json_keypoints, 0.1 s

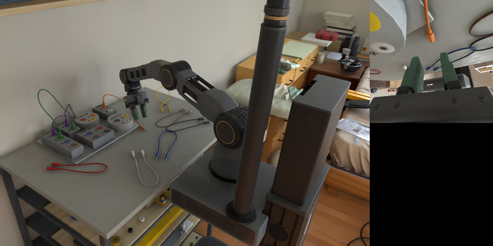R 581 -113 71, -47 17 -87, -34 -94 0, 31. Base. Camera -283 806 772, 48 -72 -50, -82 -58 4
{"arm": {"points": [637.5, -134.3, 174.6, 590.1, -89.5, 70.7, 572.6, -137.1, 70.6]}, "base": [0.0, 0.0, 0.000]}

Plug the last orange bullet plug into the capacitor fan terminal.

{"arm": {"points": [637.3, -134.8, 165.4, 588.4, -94.1, 61.4, 573.3, -134.1, 61.7]}}
